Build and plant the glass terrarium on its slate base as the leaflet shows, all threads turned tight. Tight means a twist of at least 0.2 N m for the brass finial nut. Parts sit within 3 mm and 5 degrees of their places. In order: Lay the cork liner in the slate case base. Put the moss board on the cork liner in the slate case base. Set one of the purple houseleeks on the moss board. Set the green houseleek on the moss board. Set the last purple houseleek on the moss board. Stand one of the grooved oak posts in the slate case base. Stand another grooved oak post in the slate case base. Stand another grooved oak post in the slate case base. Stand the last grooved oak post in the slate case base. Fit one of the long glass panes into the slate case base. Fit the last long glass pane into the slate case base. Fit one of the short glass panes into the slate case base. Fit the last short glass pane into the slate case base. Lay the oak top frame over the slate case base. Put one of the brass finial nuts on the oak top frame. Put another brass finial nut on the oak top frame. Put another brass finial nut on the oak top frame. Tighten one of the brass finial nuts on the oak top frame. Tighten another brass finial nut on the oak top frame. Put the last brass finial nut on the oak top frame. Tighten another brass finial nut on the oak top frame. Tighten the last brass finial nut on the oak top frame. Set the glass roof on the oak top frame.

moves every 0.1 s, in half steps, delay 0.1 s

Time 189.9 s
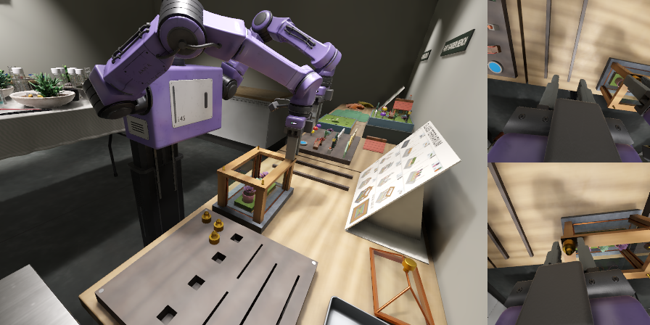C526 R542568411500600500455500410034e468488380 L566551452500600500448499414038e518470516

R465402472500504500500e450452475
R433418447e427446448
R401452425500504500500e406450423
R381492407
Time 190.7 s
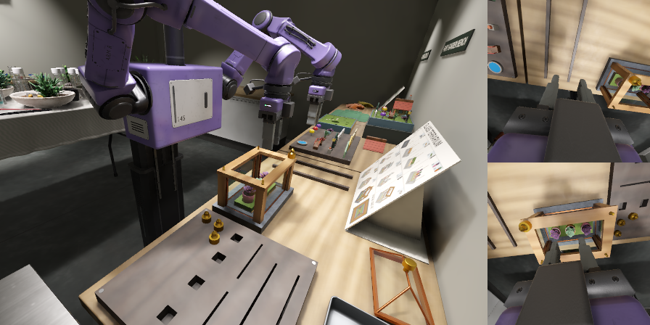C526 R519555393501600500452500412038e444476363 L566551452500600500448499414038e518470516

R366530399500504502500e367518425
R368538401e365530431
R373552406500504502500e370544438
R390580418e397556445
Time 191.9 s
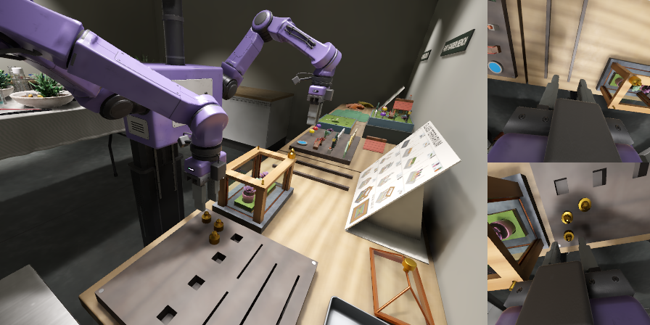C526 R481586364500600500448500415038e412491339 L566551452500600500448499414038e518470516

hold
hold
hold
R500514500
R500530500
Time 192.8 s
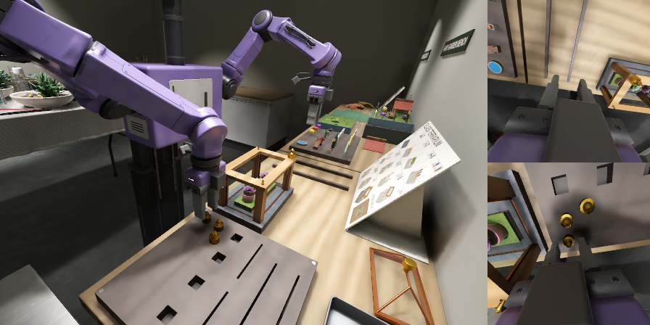C526 R482592364500600500448500415038e416492338 L566551452500600500448500414038e518470516

R500522500
R500512500500500500462
hold
hold
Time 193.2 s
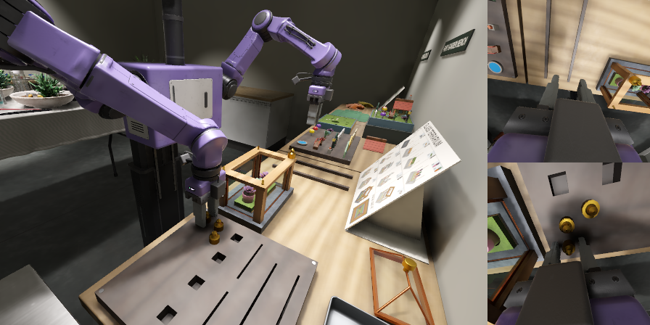C526 R482597364500600500448500415029e418494337 L566551452500600500448500414038e518469516

hold
R500498500
R500484500
R500460500
R500420502e457476511
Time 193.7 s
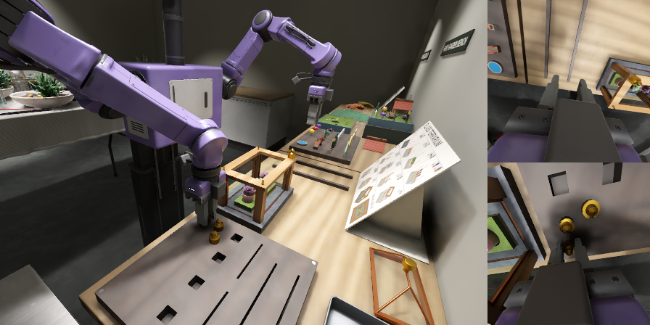C526 R482597364500600500448500415024e418494337 L566551452500600500448500414038e518470516

R502384504e444466518
R508358517500498500500e451456529
R516350534500496500500e472444539
R533366564e511436549
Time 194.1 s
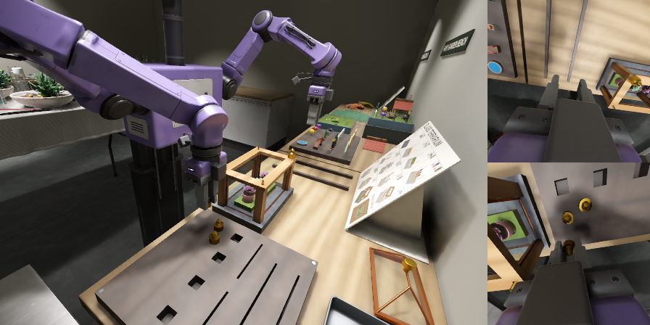C526 R482582365501600500448500415024e411490340 L566551452500600500448499414038e518470516

R550388594500494500500e546432557
R566422620e582436563
R574446635500496500500e601442571
R577466643502496500500e612452576
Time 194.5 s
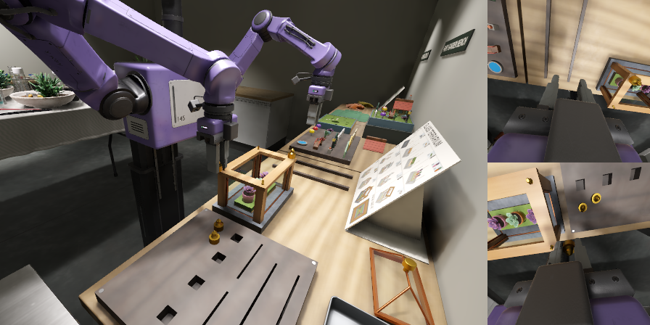C526 R488563376500600499450500413024e415479348 L566551452500600500448500414038e518470516

R579474647502496500500e614464583
R579476647502496500500e611474586
R579478649502496498500e607484592
R579482647502496498500e602492595
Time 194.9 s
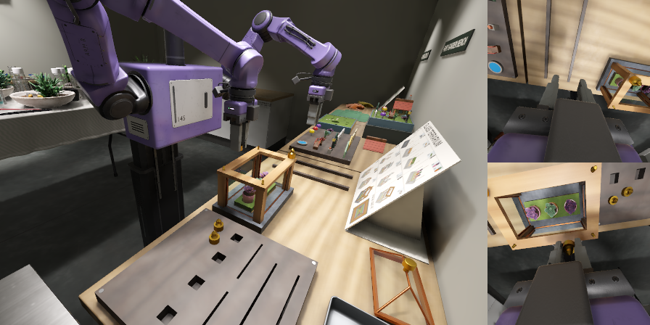C526 R501558398500600499452499412024e433472361 L566551452500600500448500414038e518470516

R575492643502496498500e596502595
R562520617502496498500e586514580
R545546585502496498500e572522558
R527554549
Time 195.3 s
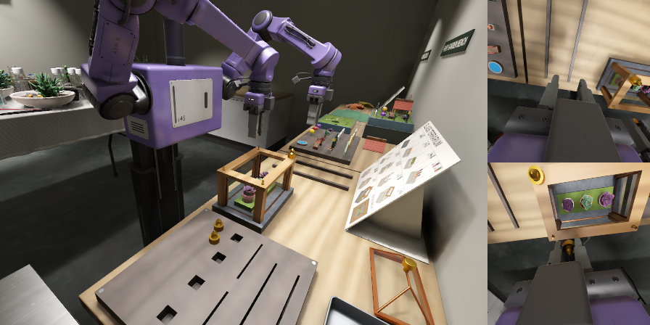C526 R513556420500600499454499411024e448472376 L566551452500600500448500414038e518470516

R514546524
R505530509
R500518502
hold
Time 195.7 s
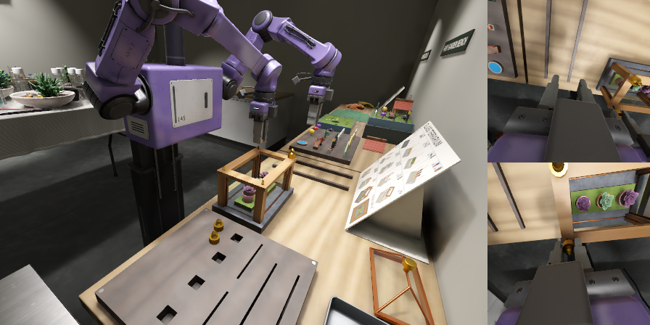C526 R516564426500600500455500411024e455474380 L566551452500600500448500414038e518470516

hold
hold
hold
hold
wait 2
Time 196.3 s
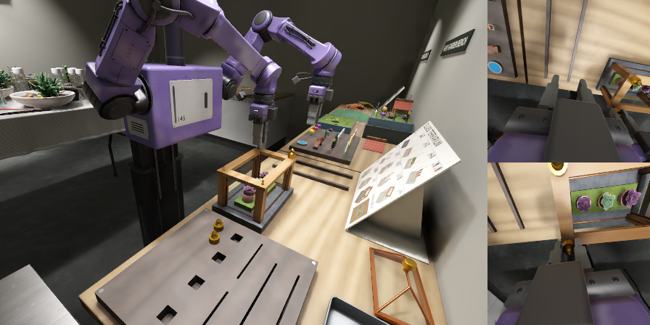C526 R516565426501600500455500411024e455475380 L566551452500600500448499414038e518470516

R502502500
R502506502
R502512502
R500516502
R500518500
R500516500
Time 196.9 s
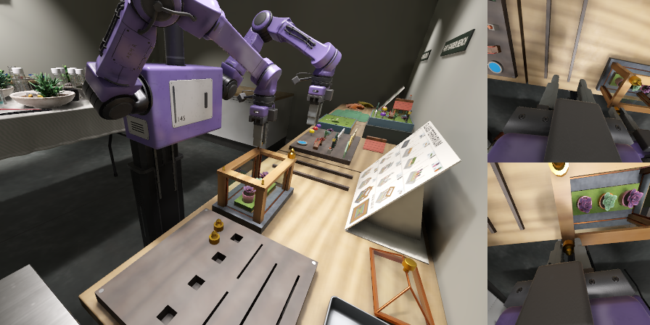C526 R516566427501600500455500411024e456475381 L566551452500600500448499414038e518470516

R500512500
hold
hold
hold
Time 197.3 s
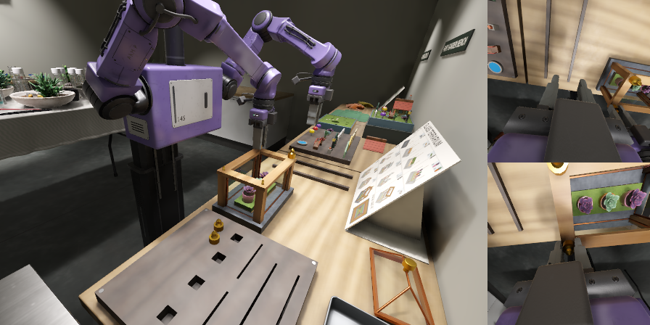C526 R516568427500600500455500411024e457476381 L566551452500600500448500414038e518470516

R500502500500500500510
hold
hold
hold
R500488500
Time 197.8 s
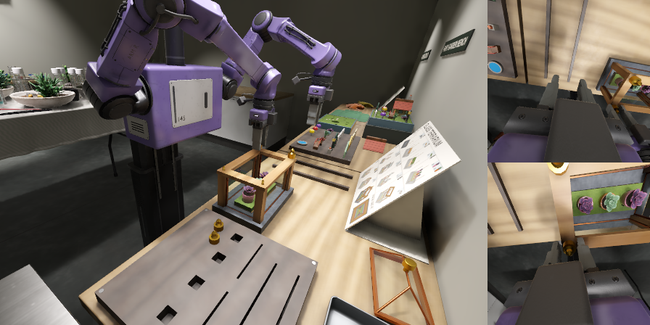C526 R516569427500600500455500411034e457476381 L566551452500600500448499414038e518470516

R498468500
R495438487500482500504e476490475
R486408466500450500500e460492445
R473412431500422500500e448506408
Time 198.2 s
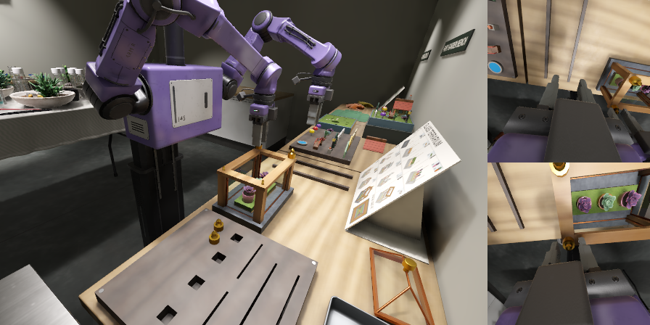C526 R516563426500600500458500409038e455475380 L566551452500600499448499414038e518470516

R457446391500408500500e436522381
R447490358500406500500e428544364
R441520341498410502500e420560361
R439534337498412502500e412574368
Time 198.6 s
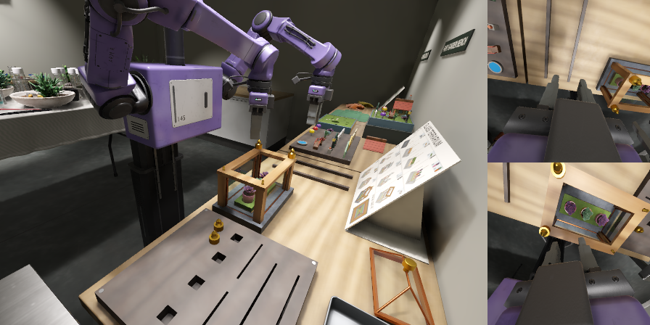C526 R510555410501600501505501400038e446477364 L566551452500600499448499414038e518470516

R439540339498414502500e404582379
R437542338498414502500e395590392
R437544338498414502500e389594408
R438556343498410500500e393600424
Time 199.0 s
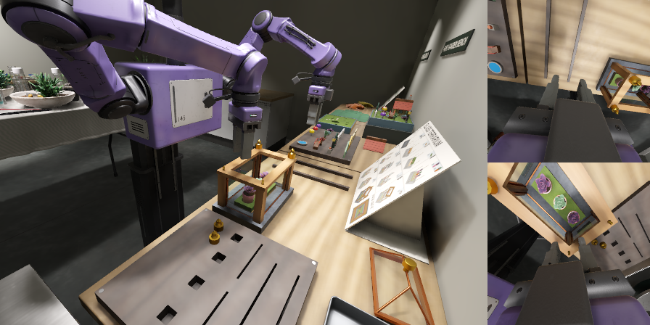C526 R501560384501600501549500413038e431489344 L566551452500600499448499414038e518470516

R443576353498404500500e404604439
R454600380498406502500e427598454
R467616416498412502500e453590467
R479608451498430502500
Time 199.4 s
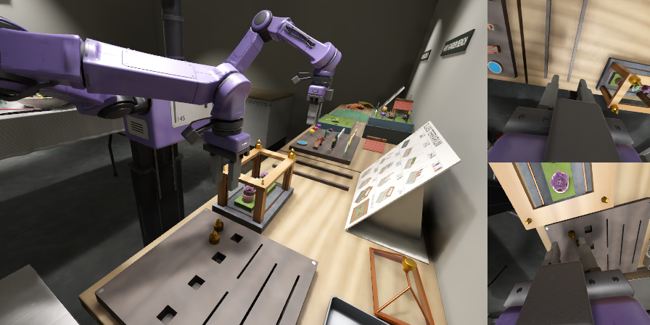C526 R492572362501600501585500448038e415505333 L566551452500600500448499414038e518470516

R488586477498454500500
R495556491498474500500
R498532498
hold
